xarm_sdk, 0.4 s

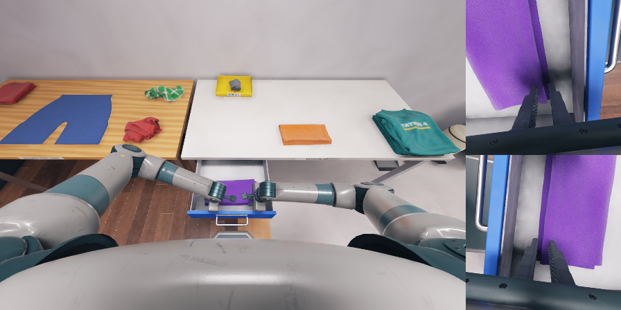R 370 -98 702, 11 18 -98, 99 -2 11, 22. L 369 116 702, 11 19 -98, -99 2 -11, 22. Base. Head 0 57. Camera 125 -1 1570, 54 0 -84, 0 -100 0
right.set_servo_cartesian([369.8, -98.0, 701.7, 173.8, -10.1, 90.0])
right.set_gripper_position(144)
left.set_servo_cartesian([368.8, 116.2, 702.1, -173.5, 11.1, -89.8])
left.set_gripper_position(144)
base.move(0.0, 0.0, 0.0)
head.move(0.0, 57.3)

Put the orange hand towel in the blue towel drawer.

right.set_servo_cartesian([367.9, -98.4, 702.8, 175.4, -10.1, 89.9])
left.set_servo_cartesian([366.3, 116.0, 702.8, -174.9, 11.1, -89.7])
base.move(-0.2, 0.0, 0.0)
head.move(0.0, 57.2)
